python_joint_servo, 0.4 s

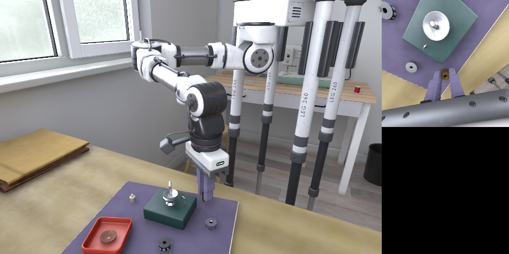R joints 34 92 -97 116 89 -82 -83, 640 178 42, -1 1 -100, -25 -97 0, 17. Torso joints 584. Camera 973 508 399, -61 -70 -38, -75 66 0
arm.servo_j([0.593, 1.611, -1.698, 2.030, 1.557, -1.434, -1.454])
arm.gripper.move(0.017)
torso.move(0.584)

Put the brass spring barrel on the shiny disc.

arm.servo_j([0.611, 1.691, -1.572, 1.949, 1.689, -1.523, -1.555])
arm.gripper.move(0.013)
